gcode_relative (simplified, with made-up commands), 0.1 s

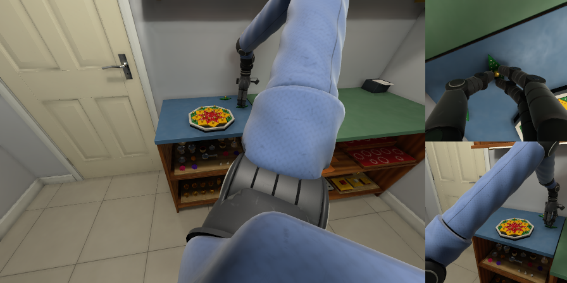R 344 -1035 811, 0 0 -100, -20 98 0, 4, tips 0 -15 177, 15 13 178, -15 9 178. Base. Head -64 39. Camera 90 -85 1270, 34 -69 -63, -90 -44 0

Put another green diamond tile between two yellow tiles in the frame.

G91 G1 X0.0 Y0.0 Z0.0 A0.0 B0.0 C0.0 S0.0
